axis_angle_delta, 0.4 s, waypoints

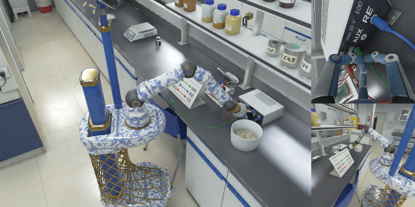R 745 50 865, 61 42 -67, -63 -24 -73, 1, tips 0 -6 130, 9 5 133, -7 4 133. Base. Camera 118 -1221 2022, 3 78 -62, 100 -8 -5

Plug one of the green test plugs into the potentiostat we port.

position: -0.4 0.0 -0.1; rotation: 0.45 -0.69 0.57 0.3; gripper: 0.0; thumb: 0.0 0.7 -0.6; index: -1.7 -0.9 -1.4; middle: 1.8 -1.0 -1.5
base: 0.0 0.0 0.0
